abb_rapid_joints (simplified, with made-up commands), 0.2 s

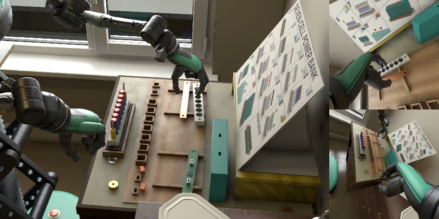R joints 83 96 -86 124 106 -51 -33, 379 -301 1023, 1 -1 -100, 61 79 0, 22, tips 15 29 124, 24 66 126, 6 65 126, -10 40 66, -21 39 60. L joints 35 24 -37 89 14 -74 42, 574 154 875, -1 -1 -100, -99 -12 1, 46, tips 15 -16 124, 24 -77 126, 7 -77 126, -10 -40 66, -22 -39 59. Torso joints 326. Base. Camera 626 -1024 1714, -8 79 -61, 99 11 0
T_ROB_R: MoveAbsJ [82.6,96.5,-85.8,123.7,105.8,-51.5,-32.6], v10, fine, tool0;
T_ROB_R: g_MoveTo 21.9;
T_ROB_R: Set_thumb [14.6,28.7,124.1];
T_ROB_R: Set_index [23.9,65.8,125.8];
T_ROB_R: Set_middle [6.3,65.2,125.6];
T_ROB_R: Set_ring [-9.6,40.0,65.5];
T_ROB_R: Set_little [-21.4,39.2,59.6];
T_ROB_L: MoveAbsJ [34.8,24.0,-37.2,89.0,13.8,-73.7,41.8], v10, fine, tool0;
T_ROB_L: g_MoveTo 45.5;
T_ROB_L: Set_thumb [15.4,-16.4,124.5];
T_ROB_L: Set_index [23.5,-76.8,125.7];
T_ROB_L: Set_middle [6.7,-77.1,125.8];
T_ROB_L: Set_ring [-9.8,-40.0,65.7];
T_ROB_L: Set_little [-21.7,-38.8,59.2];
Set_torso [326.2];
Set_base [0.0,0.0,0.0];

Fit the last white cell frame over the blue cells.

T_ROB_R: MoveAbsJ [82.6,96.6,-85.8,123.7,105.9,-51.5,-32.6], v10, fine, tool0;
T_ROB_R: g_MoveTo 21.5;
T_ROB_R: Set_thumb [14.7,28.3,124.1];
T_ROB_R: Set_index [23.9,65.9,125.8];
T_ROB_R: Set_middle [6.3,64.8,125.5];
T_ROB_R: Set_ring [-9.6,40.0,65.7];
T_ROB_R: Set_little [-21.3,39.4,59.5];
T_ROB_L: MoveAbsJ [38.1,21.7,-37.5,79.7,14.8,-67.8,38.3], v200, fine, tool0;
T_ROB_L: g_MoveTo 45.6;
T_ROB_L: Set_thumb [15.5,-15.9,124.5];
T_ROB_L: Set_middle [6.7,-76.4,125.8];
T_ROB_L: Set_ring [-9.9,-40.2,65.8];
T_ROB_L: Set_little [-21.1,-38.8,58.4];
